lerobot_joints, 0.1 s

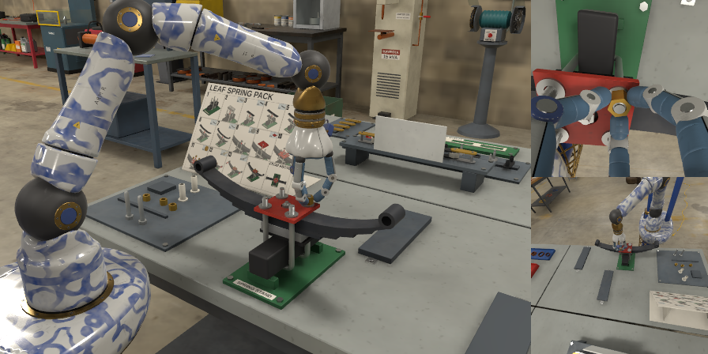R joints 1 29 -43 91 20 68 65, 463 -256 1032, -1 -1 -100, -39 -92 1, 19, tips 0 -17 146, 15 8 147, -16 9 147. Torso joints 528. Base. Camera -306 -750 1441, 73 57 -38, 61 -79 -2
{"j1.pos": 1.3, "j2.pos": 28.9, "j3.pos": -42.6, "j4.pos": 90.7, "j5.pos": 19.8, "j6.pos": 68.3, "j7.pos": 65.1, "grip.pos": 13, "thumb_x.pos": 0.0, "thumb_y.pos": -17.2, "thumb_z.pos": 146.3, "index_x.pos": 14.5, "index_y.pos": 8.4, "index_z.pos": 146.9, "middle_x.pos": -15.6, "middle_y.pos": 8.8, "middle_z.pos": 146.6, "t1.pos": 527.8, "forward.pos": 0.0, "left.pos": 0.0, "turn_left.pos": 0.0}

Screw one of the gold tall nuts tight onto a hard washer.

{"j1.pos": 1.3, "j2.pos": 28.9, "j3.pos": -42.6, "j4.pos": 90.7, "j5.pos": 19.8, "j6.pos": 68.3, "j7.pos": 64.9, "grip.pos": 19, "thumb_x.pos": 0.0, "thumb_y.pos": -22.2, "thumb_z.pos": 146.3, "index_x.pos": 20.5, "index_y.pos": 11.4, "index_z.pos": 146.9, "middle_x.pos": -20.6, "middle_y.pos": 11.8, "middle_z.pos": 146.6, "t1.pos": 527.8, "forward.pos": 0.0, "left.pos": 0.0, "turn_left.pos": 0.0}
